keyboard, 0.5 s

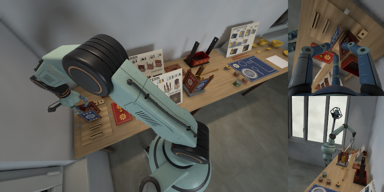R -386 550 264, 2 100 -4, -37 5 93, 36, tips 0 -26 147, 22 13 147, -22 13 147. Base. Head -32 57. Camera 1550, 0 84 54, 100 0 0

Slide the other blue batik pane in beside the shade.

> d3 f10 k1 l1 x1
